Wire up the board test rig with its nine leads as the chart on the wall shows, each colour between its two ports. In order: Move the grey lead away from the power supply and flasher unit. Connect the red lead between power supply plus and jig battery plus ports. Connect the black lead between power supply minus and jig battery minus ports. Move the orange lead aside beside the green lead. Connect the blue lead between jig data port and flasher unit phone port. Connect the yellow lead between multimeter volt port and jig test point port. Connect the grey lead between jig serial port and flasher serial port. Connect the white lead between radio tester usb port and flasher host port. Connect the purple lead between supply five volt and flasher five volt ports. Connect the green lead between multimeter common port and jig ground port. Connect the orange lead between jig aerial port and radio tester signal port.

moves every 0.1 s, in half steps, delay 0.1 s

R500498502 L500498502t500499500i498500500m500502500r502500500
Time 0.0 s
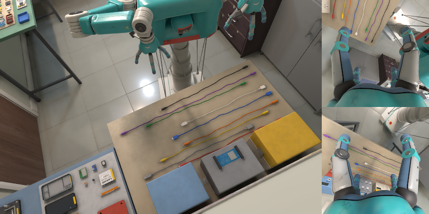C563 R467681405501600500599499511126t500427623i572500623m500572623r428500623e398640423 L563653415500600501401500488126t500573623i573500623m500427623r427500623e607615469

Lt500497500i495500501m500505501r505500501
Lt500480506i493500502m500513504r507500502
Lt500472506i492500501m500514503r508500501
Lt500471505i493500501m500513503r507500501
Lt500467499i494500501m500509501r506500501
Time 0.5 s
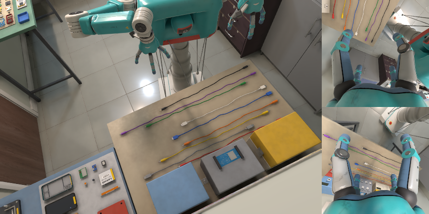C563 R467681405501600501599499511126t500427623i572500623m500572623r428500623e398640423 L563653415500600501401500488099t500552629i565500625m500439626r435500625e607615469

Lt500466493i494500500m500508500r506500500
Lt500467489i494500500r506500500
Lt500469483i495500500m500506499r505500500
Lt500473478i494500499m500506499r506500499
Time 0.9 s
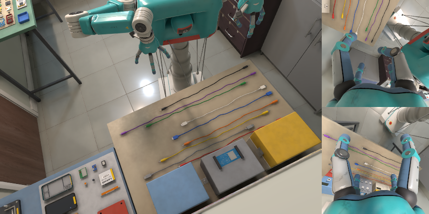C563 R467681405501600501599499511126t500427623i572500623m500572623r428500623e398640423 L563653415500600501401500488051t500512622i558500625m500448626r442500625e607615469

Lt500477478i495500499m500506499r505500499
Lt500482482i495500499m500506499r505500499
Lt500486486i494500499m500506499r505500499
Lt500490489i496500499m500505498r504500499
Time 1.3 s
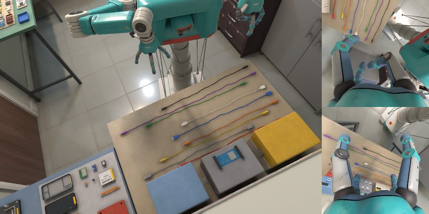C563 R467681405501600501599499511126t500427623i572500623m500572623r428500623e398640423 L563653415500600501401500488016t500484597i552500624m500455625r448500624e607615469

Lt500495491m500504498
L500496502t500498493
L499494504
Lt500500497
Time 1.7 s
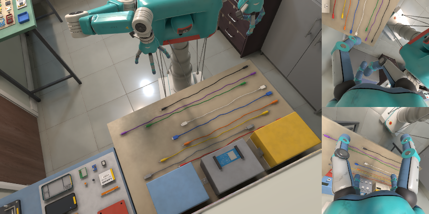C563 R467681405501600501599499511126t500427623i572500623m500572623r428500623e398640423 L563653415500600501401500488003t500477587i548500623m500460623r452500623e607615469

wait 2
Rt500501500i499500500m500499500r501500500
Rt500503500i496500501m500496501r504500501 Lt500500501
Rt500520505i494500501m500487503r506500501
Rt500528506i493500501m500487503r507500501
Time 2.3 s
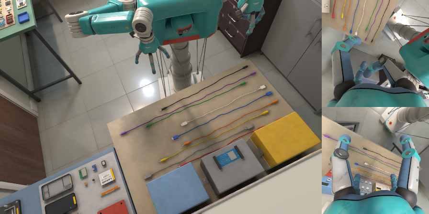C563 R467681405501600501599499511126t500430623i570500624m500570624r430500624e398640423 L563653415500600501401500488003t500477585i548500623m500460623r452500623e607615469

Rt500529505i493500501m500487503r507500501
Rt500532499i493500501m500490501r507500501
Rt500534493i493500500m500492500r507500500
Rt500533489i494500500m500494500r506500500
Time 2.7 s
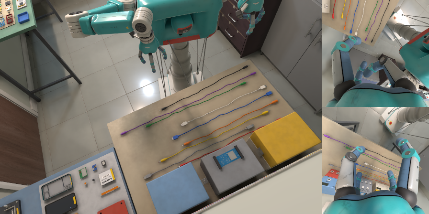C563 R467681405501600501599499511076t500466628i562500625m500556627r438500625e398640423 L563653415500600501401500488003t500477585i548500623m500460623r452500623e607615469

Rt500531483i494500499m500494499r506500499
Rt500527478i494500499m500494499r506500499
Rt500523478i494500499m500494499r506500499
Rt500517482i494500499m500494498r506500499
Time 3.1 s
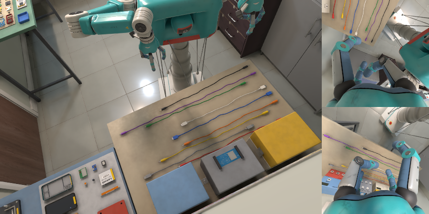C563 R467681405501600501599499511029t500505608i554500624m500548626r446500624e398640423 L563653415500600501401500488003t500477585i548500623m500460623r452500623e607615469

Rt500514486i495500499m500494498r505500499
Rt500510489m500495498
Rt500506491m500496499
R500496502t500502493
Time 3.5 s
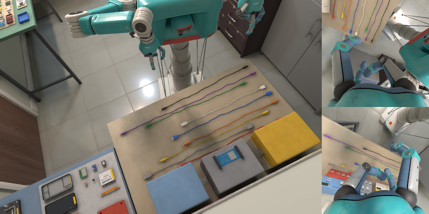C563 R467681405501600501599499511006t500522590i549500623m500541624r451500623e398640423 L563653415500600501401500488003t500477585i548500623m500460623r452500623e607615469

R499494504
Rt500500497
hold
hold
B500500496
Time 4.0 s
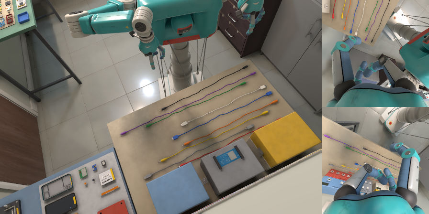C563 R467680405501600501599499511003t500523584i548500623m500540624r452500623e398640423 L563653415500600501401500488003t500477585i548500623m500460623r452500623e607615469

Rt500500501 B500500485
B500500468
B500499453
R498498502 L496498501 B500498443
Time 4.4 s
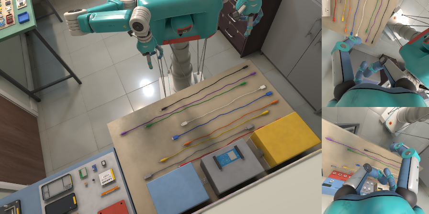C563 R463680407500600501600499507003t500523585i548500623m500540624r452500623e395640427 L560653412500600501400500492003t500477585i548500623m500460623r452500623e606615465

B500496436
R498498500 B500495432
L500496500 B500492436
R500498502 B500490443
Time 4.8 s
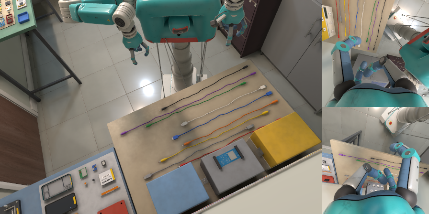C563 R447680415501600500599499488003t500523585i548500623m500540624r452500623e384640448 L543653402500600501401500511003t500477585i548500623m500460623r452500623e598615444

B501488453
L502498502 B501486465
B501485482
R504498501 B505484493
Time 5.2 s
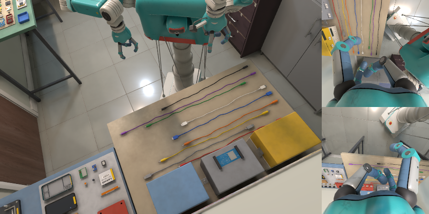C563 R436680423501600500597499474003t500523585i548500623m500540624r452500623e378640465 L530653396501600501403500525003t500477585i548500623m500460623r452500623e590615430

R506496503 L505496505 B514483499
R498498498 L498498500 B527483512
B539484520
B548485522
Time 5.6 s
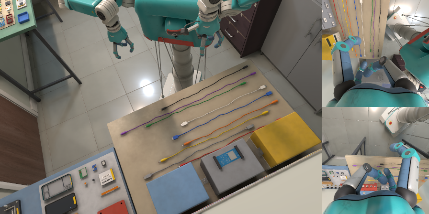C563 R431680421501600500595499469003t500523585i548500623m500540624r452500623e375640464 L523652390501600500405501530003t500477585i548500623m500460623r452500623e585615420

B556486522
B560487523
L500498500 B560488523
B557489523
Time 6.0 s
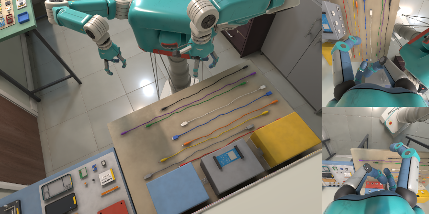C563 R423680398501600500595499469003t500523585i548500623m500540624r452500623e368640442 L515653366501600500405500530003t500477585i548500623m500460623r452500623e578615398

B551490523
B542491523
B531491524
B518491524
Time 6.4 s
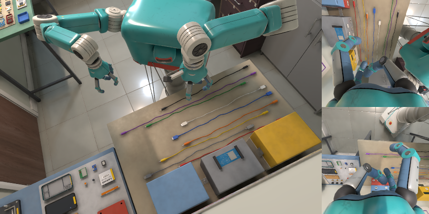C563 R416681377501600501595499469003t500523585i548500623m500540624r452500623e361640422 L508653345501600501405500531003t500477585i548500623m500460623r452500623e571615377

L503496507 B507491528
B502492527
B501493527
B501494536
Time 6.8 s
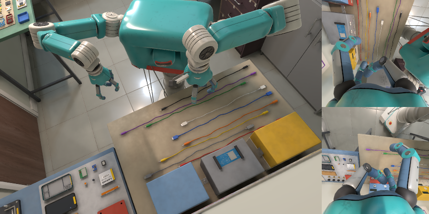C563 R420680370501600500597499474003t500523585i548500623m500540624r452500623e361640411 L513653344500600501403500525003t500477585i548500623m500460623r452500623e574615379

R501500496 B501495547
L504498501 B502496556
B502498562
R500498500 B501500569
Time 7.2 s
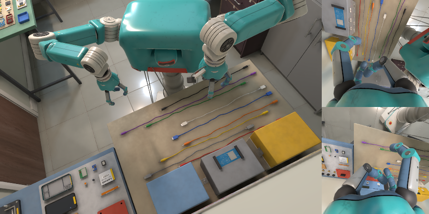C563 R430680362501600500599499488003t500523585i548500623m500540624r452500623e367640395 L526653349500600501401500511003t500477585i548500623m500460623r452500623e581615392

B502502574
B503505575
L502498500 B502507575
R502498500 B502509570
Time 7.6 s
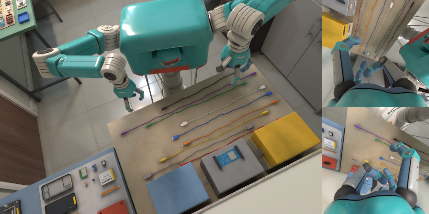C563 R448680353501600500600499509003t500523585i548500623m500540624r452500623e379640372 L545653361500600501401500490003t500477585i548500623m500460623r452500623e590615415

B502512564
B501514555
B500517543
B499518533
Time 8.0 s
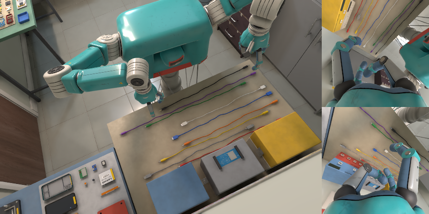C563 R467680347500600501596499529003t500523585i548500623m500540624r452500623e396640351 L560653375500600501405500470003t500477585i548500623m500460623r452500623e593615436

R498498502 B499520521
L498496502 B498521513
R497496504 L498496502
hold
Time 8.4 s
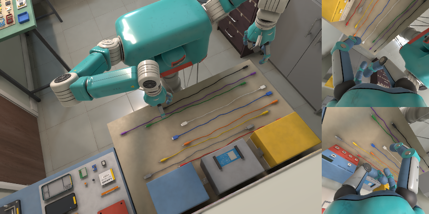C563 R474681345500600501593499536003t500523585i548500623m500540624r452500623e402640344 L565653379500600501407500463003t500477585i548500623m500460623r452500623e593615444

hold
hold
hold
hold
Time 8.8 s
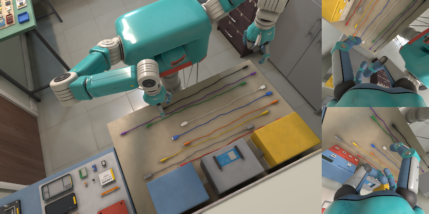C563 R474680345500600501593499536003t500523585i548500623m500540624r452500623e402640345 L565653380500600501407500463003t500477585i548500623m500460623r452500623e593615444

Li488500500m500511500r512500500 B500500500
Li490500502m500507502r510500502
Li493500503m500514498r507500503
Li493500503m500516496r507500503
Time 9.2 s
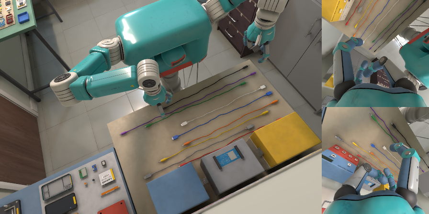C563 R474680345500600501593499536003t500523585i548500623m500540624r452500623e402640345 L565653379500600501407500463000t500477585i541500624m500466624r458500624e593615444

Li491500501m500516495r509500501
Li488500500m500515494r512500500
Li487500499m500515493r513500499
Li488500499m500514492r512500499
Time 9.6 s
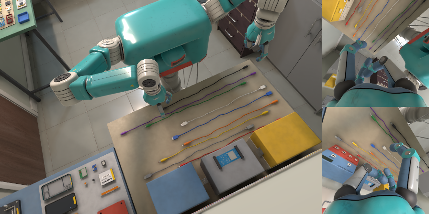C563 R474680345500600501593499536003t500523585i548500623m500540624r452500623e402640345 L565653380500600501407500463000t500477585i533500626m500482619r467500626e593615444

Li488500498m500514491r512500498
Li488500498m500513491r512500498
Li491500498m500512490r510500498
Lm500511489
